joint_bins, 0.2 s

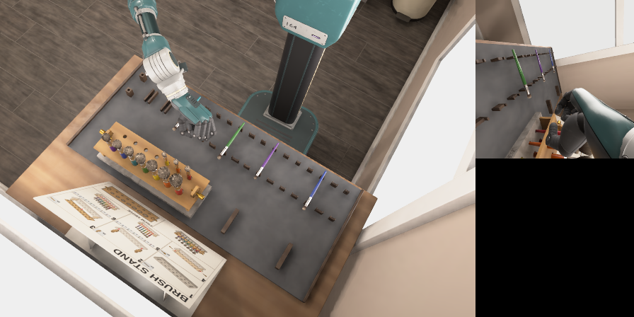R joints 52 66 -58 118 97 -42 -74, 501 -108 128, 58 20 -79, -20 97 11, 8, tips 17 30 106, 18 64 107, 6 43 74, -9 41 66, -21 39 59. Torso joints 656. Base. Camera 857 161 1083, -36 -14 -92, -48 88 6

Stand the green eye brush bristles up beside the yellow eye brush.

142 116 117 121 125 110 159 22 128 128 128 128 128 128 128 128 128 128 128 128 128 128 128 128 128 128 128
